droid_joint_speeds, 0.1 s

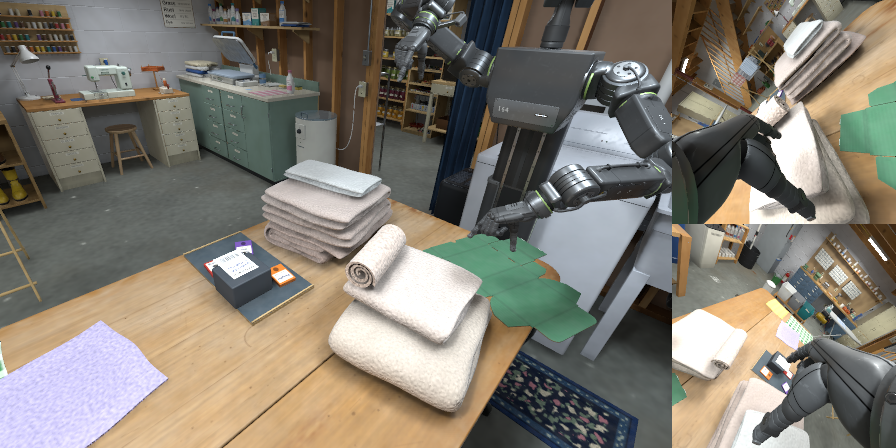R joints 138 45 -118 106 92 -69 58, 537 -181 554, 0 0 -100, 100 0 0, 61, tips 13 -11 103, 13 89 104, 5 37 63, -8 34 56, -18 33 50. L joints 52 39 -58 80 84 -51 -45, 599 147 228, 16 -5 -99, -39 91 -11, 61, tips 13 11 103, 13 -89 104, 5 -37 63, -8 -33 56, -18 -32 50. Torso joints 844. Base. Camera 1342 330 654, -63 -59 -51, -70 71 3

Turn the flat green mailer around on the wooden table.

[0.00, 0.00, 0.00, -0.01, 0.01, -0.01, -0.01, 0.25, 0.000, 0.000, 0.000, 0.000, 0.000, 0.000, 0.000, 0.000, 0.000, 0.000, 0.000, 0.000, 0.000, 0.000, 0.000, -0.74, -0.36, 0.68, -0.28, -0.13, 0.14, -0.36, 0.24, 0.000, 0.000, 0.000, 0.000, 0.000, 0.000, 0.000, 0.000, 0.000, 0.000, 0.000, 0.000, 0.000, 0.000, 0.000, -0.005, 0.000, 0.000, 0.00]
